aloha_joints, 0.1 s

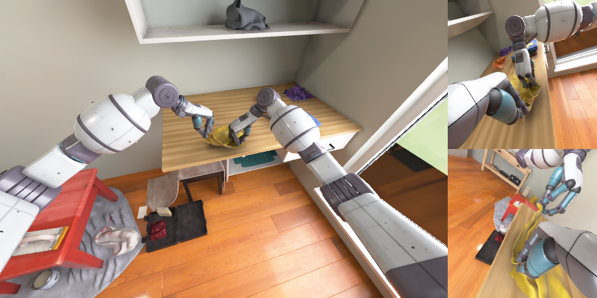R joints 79 23 -37 78 79 -91 -65, 789 -72 822, 3 4 -100, -16 99 3, 0, tips 20 43 154, 29 59 154, 5 58 153. L joints 86 42 -52 106 70 -71 4, 738 85 916, -4 -4 -100, -65 76 0, 0, tips 14 -58 150, 29 -56 153, 6 -76 153. Torso joints 399. Base. Head 0 46. Camera 228 0 1351, 69 0 -72, 0 -100 0
[1.497, 0.727, -0.907, 1.848, 1.215, -1.245, 0.066, 0.00, 0.014, -0.058, 0.150, 0.029, -0.056, 0.153, 0.006, -0.076, 0.153, 1.378, 0.396, -0.642, 1.360, 1.381, -1.589, -1.129, 0.00, 0.020, 0.043, 0.154, 0.029, 0.059, 0.154, 0.005, 0.058, 0.153, 0.399, 0.000, 0.000, 0.000, 0.000, 0.804]

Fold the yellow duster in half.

[1.497, 0.726, -0.907, 1.845, 1.215, -1.245, 0.065, 0.00, 0.023, -0.066, 0.148, 0.029, -0.052, 0.150, 0.006, -0.075, 0.153, 1.373, 0.394, -0.642, 1.357, 1.382, -1.585, -1.131, 0.00, 0.025, 0.076, 0.141, 0.028, 0.041, 0.145, 0.007, 0.050, 0.149, 0.399, 0.000, 0.000, 0.000, 0.001, 0.804]
